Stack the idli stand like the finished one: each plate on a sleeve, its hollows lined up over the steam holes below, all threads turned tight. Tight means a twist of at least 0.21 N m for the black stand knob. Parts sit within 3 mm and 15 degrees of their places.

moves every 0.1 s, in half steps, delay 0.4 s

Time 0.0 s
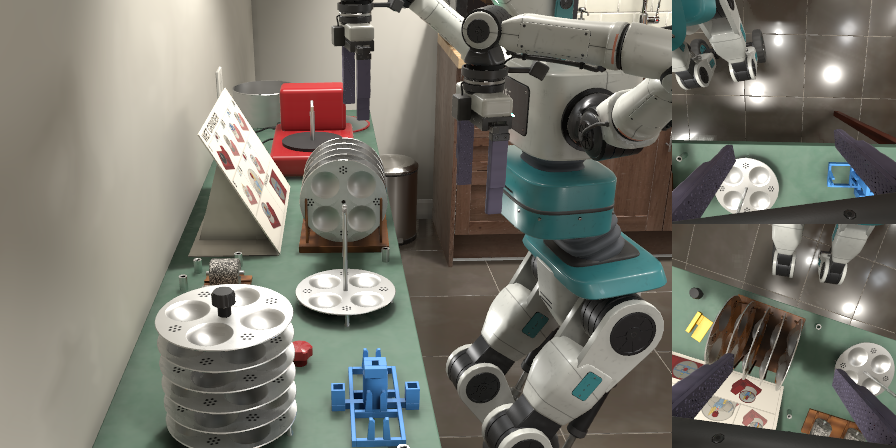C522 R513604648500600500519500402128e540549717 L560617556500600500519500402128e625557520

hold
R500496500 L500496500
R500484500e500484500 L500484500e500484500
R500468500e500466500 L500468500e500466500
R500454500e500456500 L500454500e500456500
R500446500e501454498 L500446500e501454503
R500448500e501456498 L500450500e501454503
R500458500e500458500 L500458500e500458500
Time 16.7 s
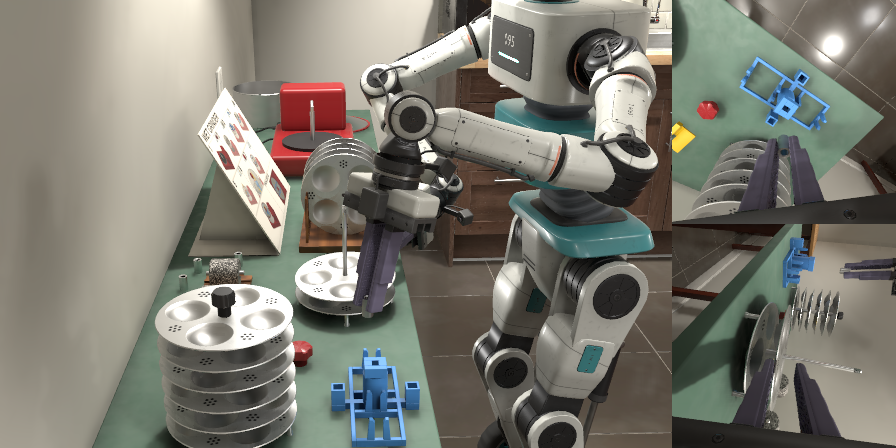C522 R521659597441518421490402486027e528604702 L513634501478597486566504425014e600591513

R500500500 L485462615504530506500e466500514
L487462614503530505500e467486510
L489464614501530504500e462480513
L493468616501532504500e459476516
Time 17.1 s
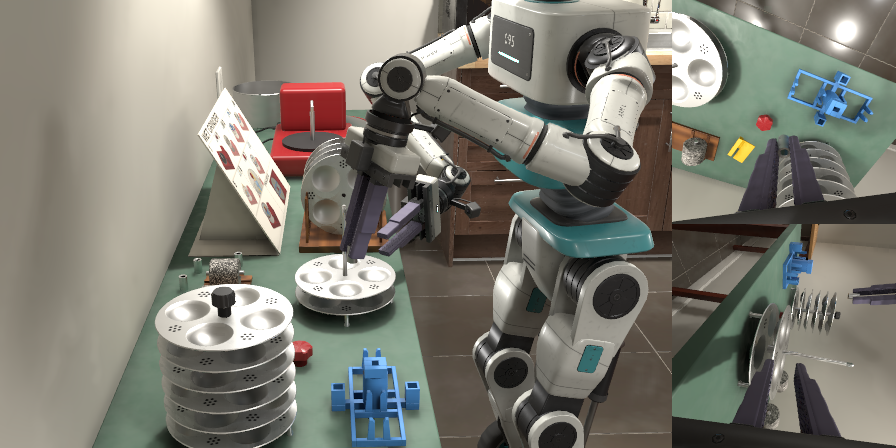C522 R524657602441517421490402486027e528604707 L508625526473596495547509412014e595592515

L497472617499532502500e456472519
L499478616497532501500e452472524
L500492606492532497500e451468526
L504510590489530496500e451478532
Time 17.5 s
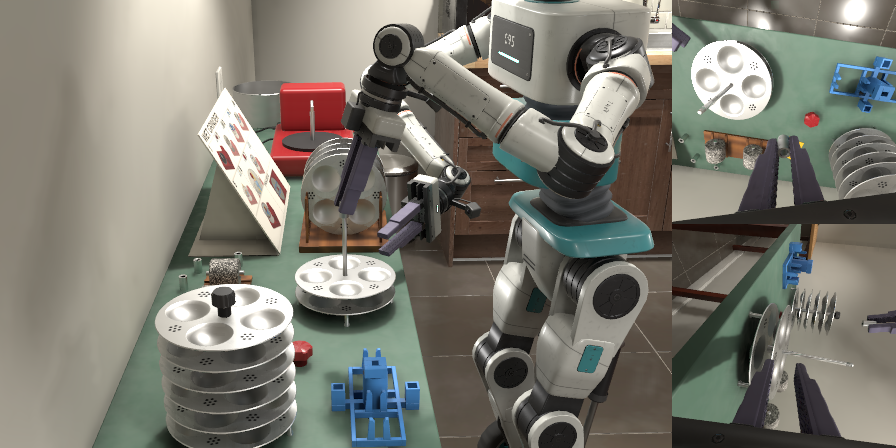C522 R524657602441517421490402486027e528604707 L506617551469595502526511404014e587590518

L503526560487522494500e463496528
L502538530489514494500
L501538511495508496500
L501530503
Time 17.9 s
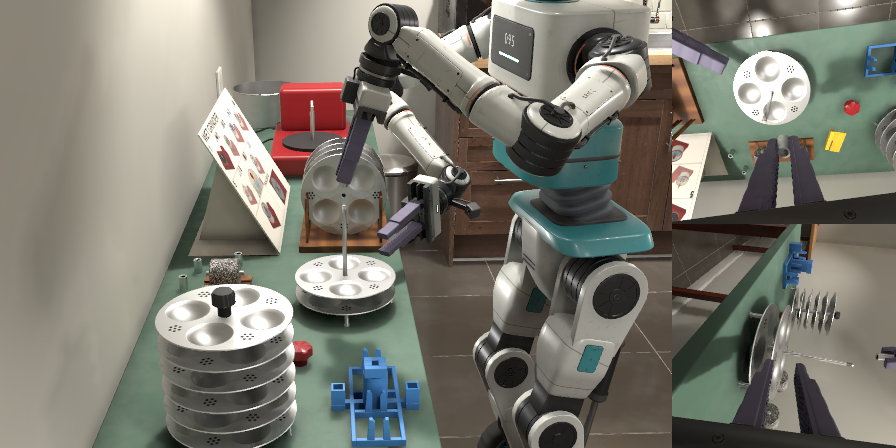C522 R524658602441517421490402486027e528604707 L506614574470595505502506400014e576583523

hold
L501504498
hold
hold
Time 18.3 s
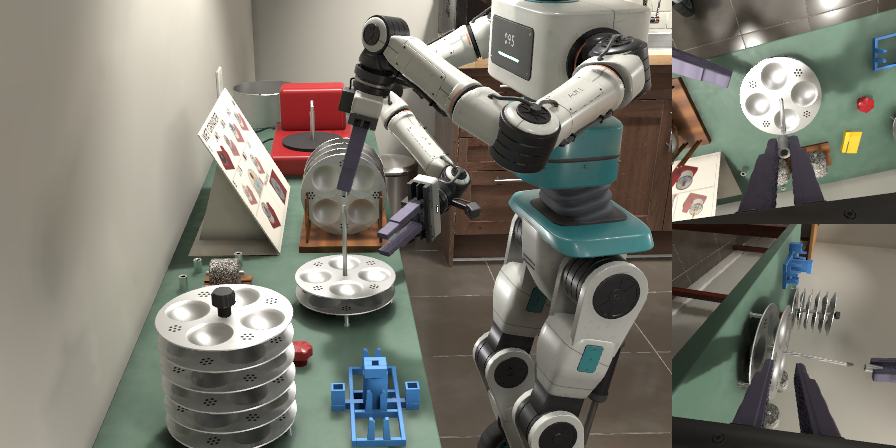C522 R524658602441517421490402486027e528604707 L506622581474597502492500400014e571584528

L498508499
L498514499
L498518499
L498518499
L500524500
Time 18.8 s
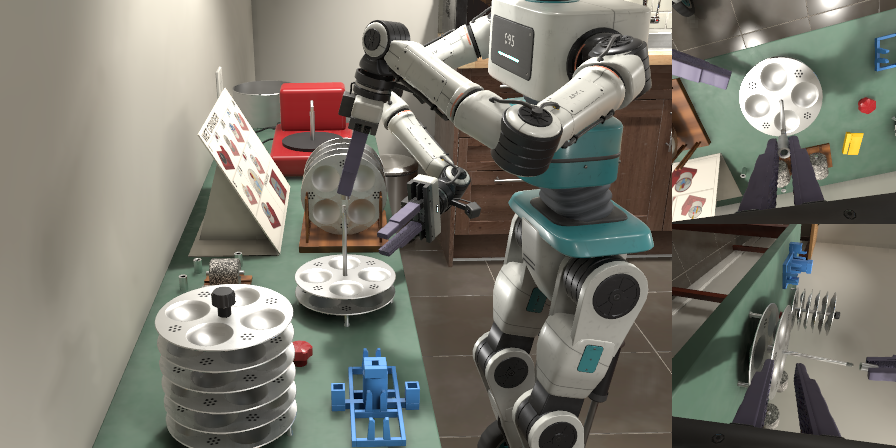C522 R524657602441517421490402486027e528604707 L506623581474596502492500400014e571585528

L500534500
L500550500
L500564500
L500570500
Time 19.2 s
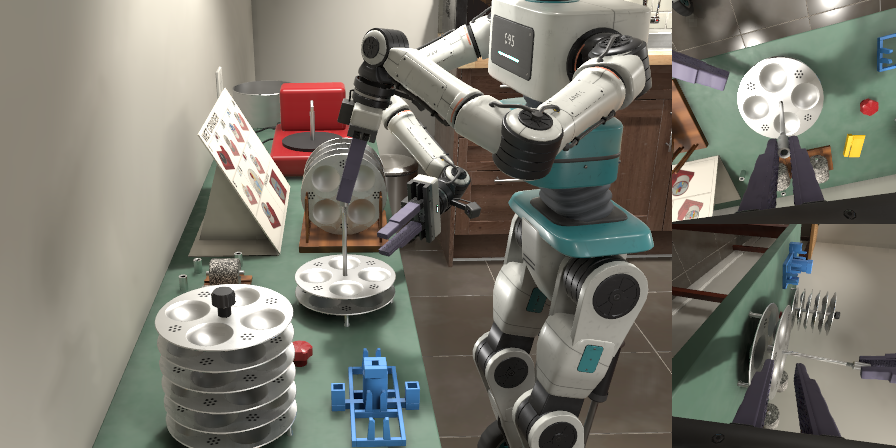C522 R524657602441517421490402486027e528604707 L506626580474597502492500400014e572586527

L500570500
L500570500
L500566500
L500556500
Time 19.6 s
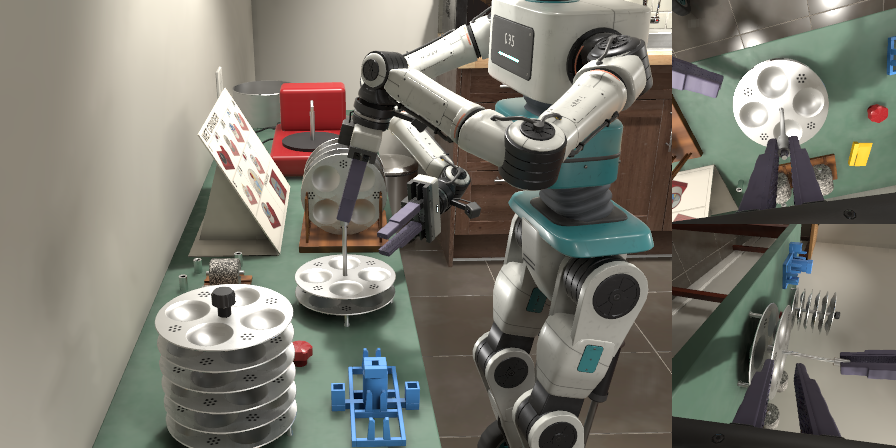C522 R524657602441517421490402486027e528604707 L506637580474597502492500400014e574591527

L500542500
L500530500
L500520500500500500528
hold
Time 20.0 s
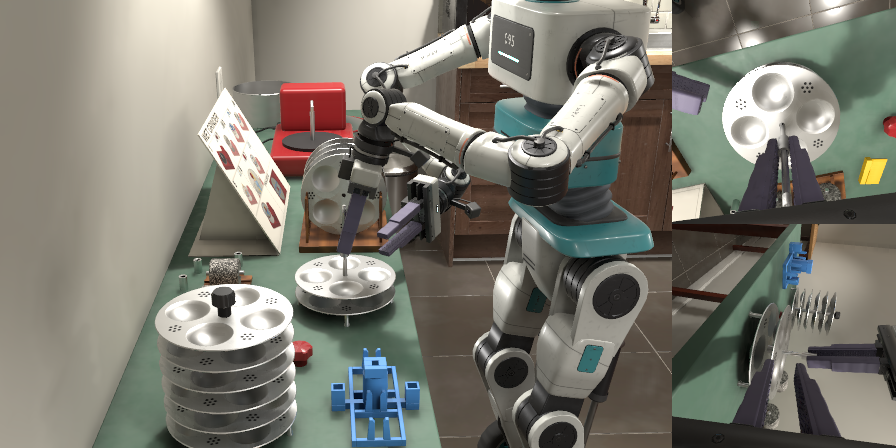C522 R524657602441517421490402486027e528604707 L506652581474597502492500400014e577597527

hold
L500500500
hold
hold
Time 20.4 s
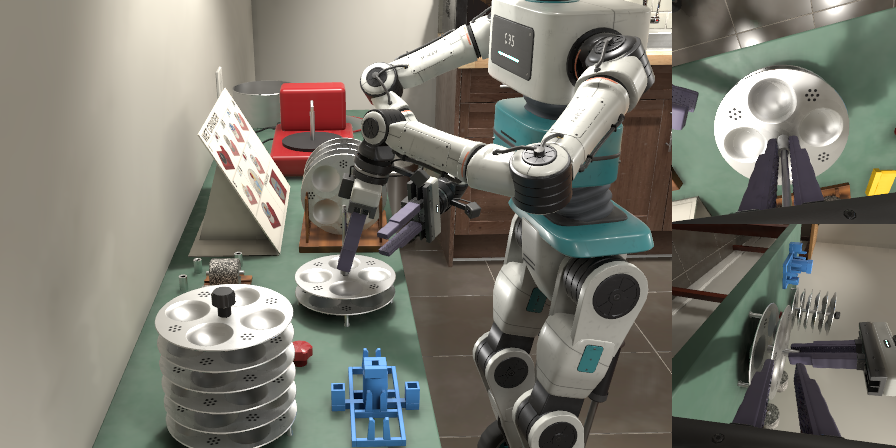C522 R524657602441517421490402486027e528604707 L506659580474597502492500400014e578599527

L500498500
L502486501
L506468500
L515448499500498500500
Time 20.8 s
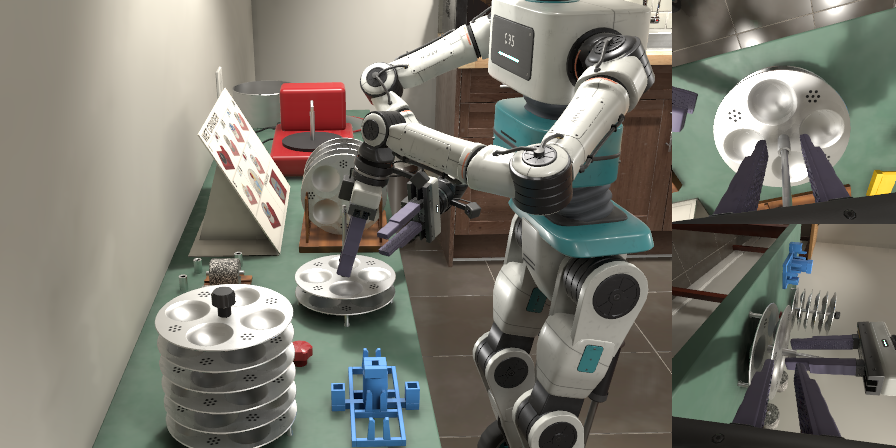C522 R524657602441517421490402486027e528604707 L506660580474597502492500400042e578599528

L527434501499494497500
L549432517500490494500
L565434539501488492482
L552442570503492497500
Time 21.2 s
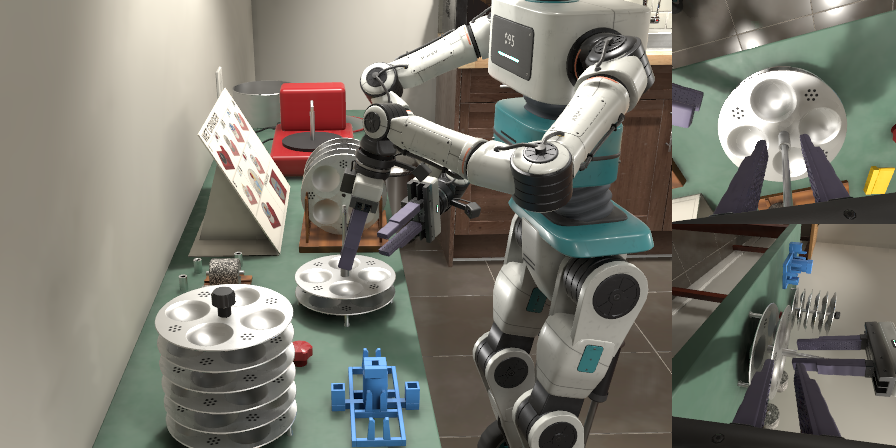C522 R524657602441517421490402486027e528604707 L507655580474597502493500400042e578598527

L526448599505498504500
L505454616508502507500e435484556
L496456619508504509500e433476562
L492458618507504511500e435468569
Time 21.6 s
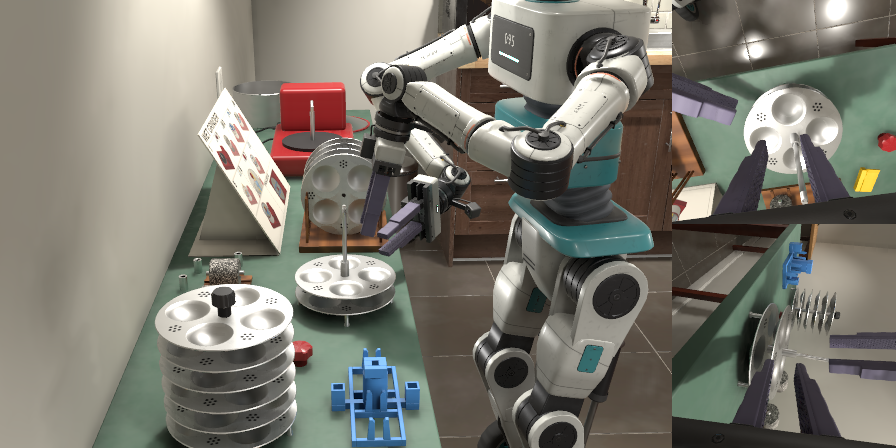C522 R524657602441517421490402486027e528604707 L518640586477597500500500400042e577593526

L490460617506504513500e437454574
L488460616503502516500
L488462616501502517500
L487466616501502517500e456456599
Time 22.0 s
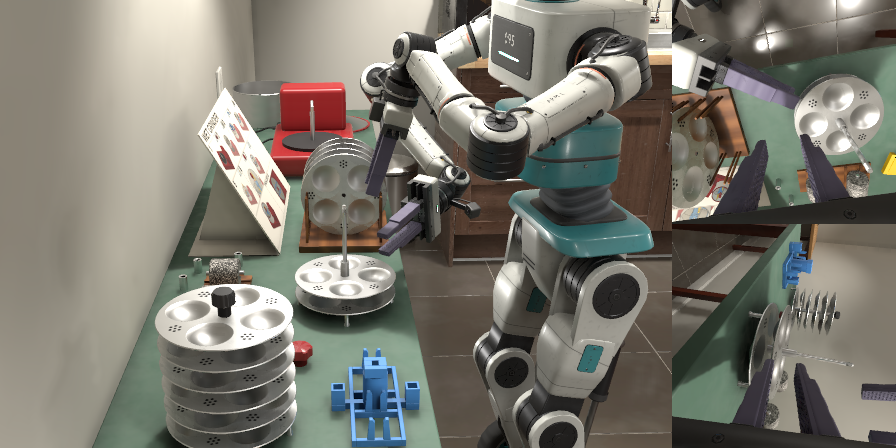C522 R524658602441517421490402486027e528604707 L519630611471596505498505400042e563590537

L482476610498500518500e466450602
L476496585494496519500e476464589
L473518554491496514500e487488570
L477526526495498509500e495506534
